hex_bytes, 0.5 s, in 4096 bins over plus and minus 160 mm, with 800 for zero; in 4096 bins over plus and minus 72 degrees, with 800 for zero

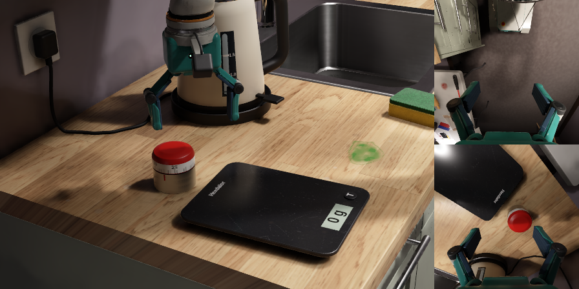R -46 443 919, 0 100 0, -98 -1 -22, 96. L 400 374 505, 0 100 0, 86 0 -51, 96. Camera 544, -2 46 89, 100 3 0

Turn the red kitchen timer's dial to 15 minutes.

8F23FD6CD800800800000800800800800800800000
